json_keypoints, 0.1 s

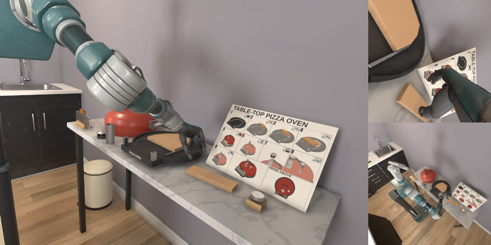R 498 -398 947, 10 -54 -83, 99 11 5, 68, tips 15 5 124, 24 88 126, 7 88 126, -10 40 66, -21 39 60. Base. Camera -135 -888 1284, 72 65 -26, 69 -72 9
{"arm": {"points": [485.0, -332.6, 1046.5, 453.9, -402.7, 944.3, 541.2, -393.1, 949.0], "thumb": [15.1, 5.3, 124.3], "index": [23.8, 88.3, 125.7], "middle": [6.7, 88.3, 125.5], "ring": [-10.2, 40.1, 65.8], "little": [-21.1, 39.2, 59.7]}, "base": [0.0, 0.0, 0.000]}

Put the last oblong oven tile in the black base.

{"arm": {"points": [486.0, -373.2, 1036.1, 451.4, -443.7, 935.2, 539.1, -432.5, 936.0], "thumb": [15.2, 5.0, 124.3], "index": [23.7, 88.5, 125.7], "middle": [6.7, 88.5, 125.6], "ring": [-10.2, 40.0, 65.7], "little": [-21.6, 39.3, 59.2]}}
